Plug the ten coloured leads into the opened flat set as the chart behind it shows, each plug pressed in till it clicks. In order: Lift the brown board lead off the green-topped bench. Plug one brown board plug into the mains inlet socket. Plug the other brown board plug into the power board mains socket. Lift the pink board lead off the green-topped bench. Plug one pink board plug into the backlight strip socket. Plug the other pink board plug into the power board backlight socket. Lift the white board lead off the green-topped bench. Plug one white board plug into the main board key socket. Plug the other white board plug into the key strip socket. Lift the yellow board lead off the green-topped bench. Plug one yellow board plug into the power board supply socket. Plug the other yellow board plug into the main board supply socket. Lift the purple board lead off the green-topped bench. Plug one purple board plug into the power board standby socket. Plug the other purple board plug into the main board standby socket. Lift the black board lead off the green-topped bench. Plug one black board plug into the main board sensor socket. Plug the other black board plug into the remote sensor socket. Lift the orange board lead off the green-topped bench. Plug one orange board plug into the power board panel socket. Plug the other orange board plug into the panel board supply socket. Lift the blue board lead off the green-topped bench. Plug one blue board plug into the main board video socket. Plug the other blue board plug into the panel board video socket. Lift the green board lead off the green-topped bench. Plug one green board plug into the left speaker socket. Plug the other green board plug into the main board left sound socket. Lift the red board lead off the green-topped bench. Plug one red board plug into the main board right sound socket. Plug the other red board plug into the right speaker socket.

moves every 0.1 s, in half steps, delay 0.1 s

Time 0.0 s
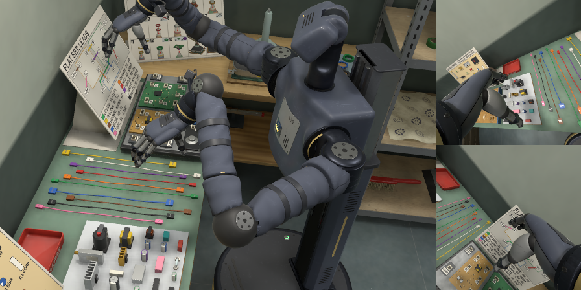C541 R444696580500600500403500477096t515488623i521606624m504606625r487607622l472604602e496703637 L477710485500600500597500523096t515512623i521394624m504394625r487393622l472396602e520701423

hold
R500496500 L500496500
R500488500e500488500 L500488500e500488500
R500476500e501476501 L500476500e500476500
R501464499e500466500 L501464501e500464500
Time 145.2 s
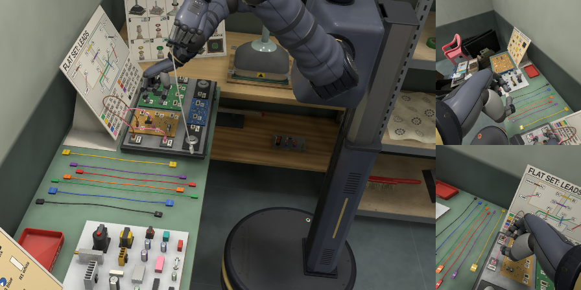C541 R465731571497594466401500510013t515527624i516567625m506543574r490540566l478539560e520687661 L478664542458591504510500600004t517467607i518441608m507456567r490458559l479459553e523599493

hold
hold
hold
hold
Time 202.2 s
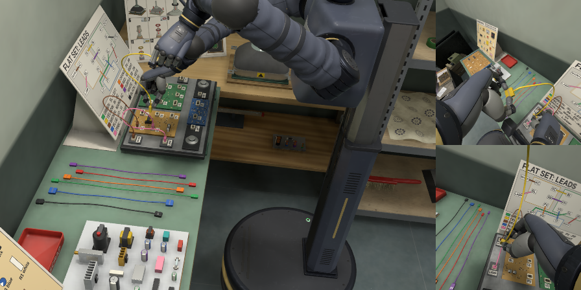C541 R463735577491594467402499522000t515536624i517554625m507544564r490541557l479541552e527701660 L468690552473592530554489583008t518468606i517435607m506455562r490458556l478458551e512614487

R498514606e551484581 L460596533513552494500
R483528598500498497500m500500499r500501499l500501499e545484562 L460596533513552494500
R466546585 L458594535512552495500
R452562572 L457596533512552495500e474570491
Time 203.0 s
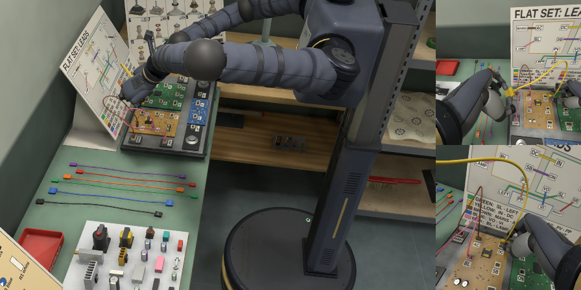C541 R451758608494594466402501520000t515536624i517554625m507545563r490543556l478542551e538702672 L453730567514586550593472522008t518468606i517435607m506455562r490457556l478458551e500644484

R500532500 L485530511506518500500e493542501
R503516497 L494516505503510500500
R501506499
L499500501
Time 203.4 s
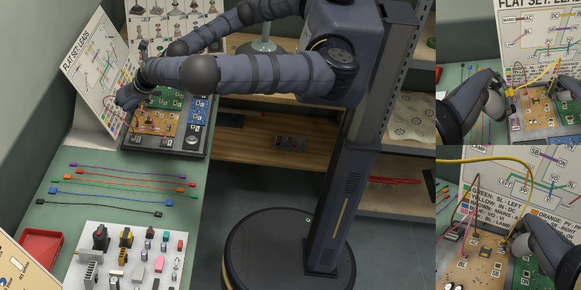C541 R451762607494594466402501520000t515536624i517554625m507545563r490543556l478542551e539704671 L451734569519584550595471512008t518468606i517435607m506455562r490457556l478458551e499650484

hold
hold
R501504499503506503500
R501508499503510506500 L500500500
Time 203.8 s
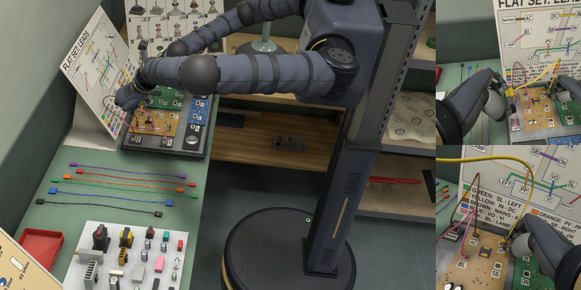C541 R451763608492594467402499522000t515536624i517554625m507545563r490543556l478542551e539704670 L451734569519584550595471512008t518468606i517435607m506455562r490457556l478458551e499650484

R503510500
R501510501500502500500
R499510501
R500510500
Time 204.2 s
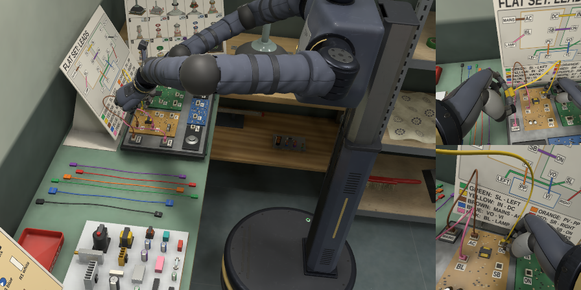C541 R451765608490594468403498525000t515536624i517554625m507545563r490543556l478542551e540706670 L451734569519584551595471513008t518468606i517435607m506455562r490457556l478458551e499650484

R501510499
hold
hold
R501512499t501513496i502487495
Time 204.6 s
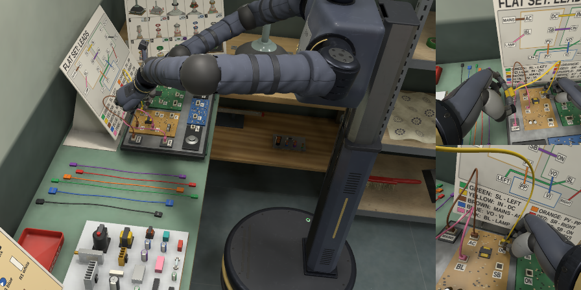C541 R451765608490594468403498525000t515536624i517554625m507545563r490543556l478542551e540706669 L451734569519584550595471513008t518468606i517435607m506455562r490457556l478458551e499650484

R503516500t502519493i503481491
R503518500t502520493i503480491
R503520500i503480491
R503522500
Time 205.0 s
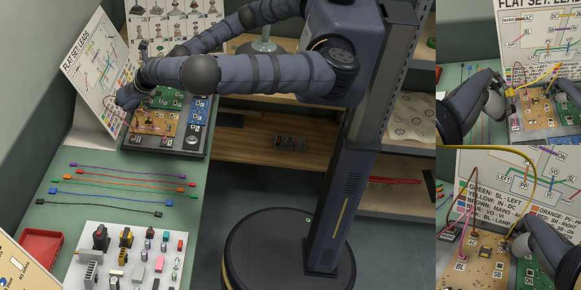C541 R451766608489594468403498525000t516537624i518554625m507545563r490543556l478542551e540707669 L451734569519584551595471513008t518468606i517435607m506455562r490457556l478458551e499650484

hold
R501512501
R501508501
hold
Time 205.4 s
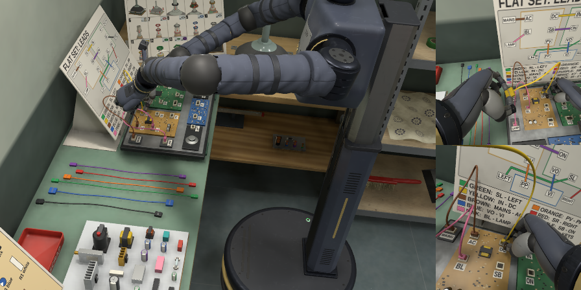C541 R451766607490594468403498524000t515537624i516554625m507545563r490543556l478542551e540707669 L451734569519584551595471513008t518468606i517435607m506455562r490457556l478458551e499650484

R501508501
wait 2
Rt502517493i503482492m500500501r500499501l500500501 L499500501
Rt501507498i501494497m500501503r500498503
Rt500495500i497506499m500498508r500499505l501499504
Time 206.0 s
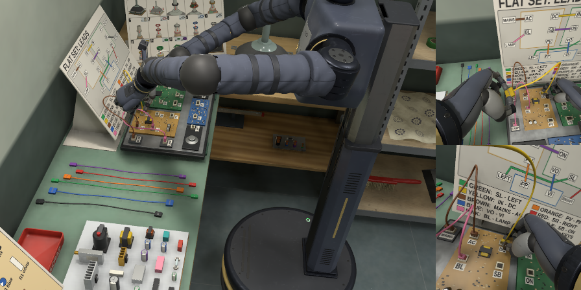C541 R451767608490594468403498525000t517537624i521554625m507545564r490542557l478542552e540707669 L451734569519584550595471513008t518468606i517435607m506455562r490457556l478458551e499650484

Rt498491501i494511500m499499507r500498506l501498505
Rt499491501i497511501m499500506r500499504
L501500499
R501498499t500498500i499502500m500500502r500500502l500500502
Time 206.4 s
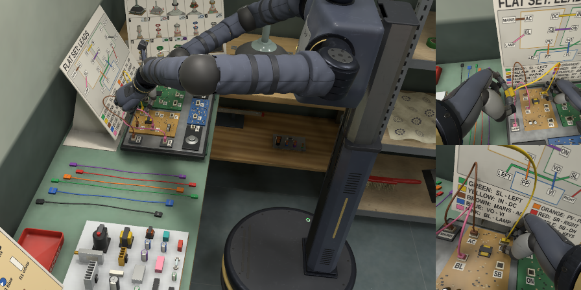C541 R451768608490594468403498525012t515528625i515566626m506545572r490541563l479540556e540707669 L451734569519584551595471513008t518468606i517435607m506455562r490457556l478458551e499650484

hold
R500492503t500501500m500499501r500500502l500500502
R501482510m500499501r500500502
R503464519496506496500 L504500502499496501500
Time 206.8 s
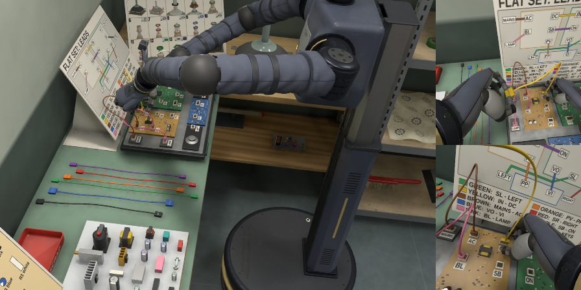C541 R451766608490594468403498524011t515528624i515565625m506544574r490541565l478540559e540706670 L451734569519584551595471513008t518468606i517435607m506455562r490457556l478458551e499650484

R507446526491512487500m500500501l500499501e497466527 L513498502498492504500
R510428532484522476500 L524494506497484511500
R514416533479532465500 L534494508496474517500
R520412517474536459500l501500500 L542492511496468520500
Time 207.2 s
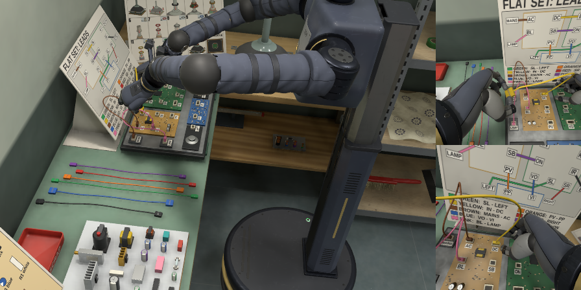C541 R453751614499591459410517539011t515529624i515565625m506544574r490541566l478539560e540699676 L455733570506586550595479525008t518468606i517435607m506455562r490457556l478458551e499649484

R527416492473536457500 L548490511494462524500
R532426461471536456500 L543490512496464522500
R535434434473538455500e461486471 L533492510496474517500
R539440414473538455500e457492461 L524496506497482511500
